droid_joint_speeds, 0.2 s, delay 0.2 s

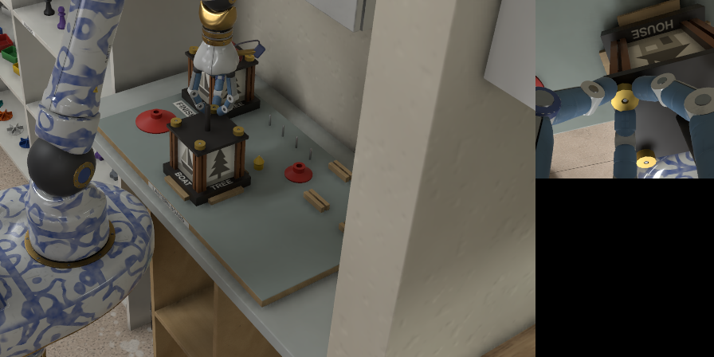R joints -18 17 0 107 -2 59 155, 451 126 158, -4 -4 -100, -71 -70 6, 16, tips 0 -15 146, 14 7 146, -15 9 147. Torso joints 549. Base. Camera -397 -1144 1173, 49 62 -62, 81 -58 5

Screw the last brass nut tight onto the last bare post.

[0.19, -0.02, 0.24, -0.04, -0.09, 0.05, -1.53, 0.87, 0.000, -0.006, 0.003, 0.013, 0.006, 0.007, -0.008, 0.005, 0.003, 0.000, 0.000, 0.000, 0.00]
